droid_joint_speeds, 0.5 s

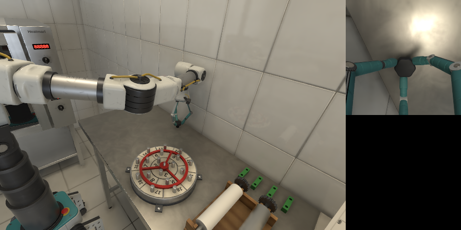R joints 80 47 -77 54 -99 89 67, 664 -394 34, 0 0 -100, -49 87 0, 30, tips 0 -19 199, 20 12 199, -19 12 199. Torso joints 369. Base. Camera 6 -819 543, 70 50 -51, 61 -79 7

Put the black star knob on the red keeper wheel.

[0.17, 0.27, 0.04, 0.38, 0.07, 0.24, -0.70, 0.91, 0.000, 0.000, 0.000, 0.000, 0.000, 0.000, 0.000, 0.000, 0.000, 0.000, 0.000, 0.000, 0.000]
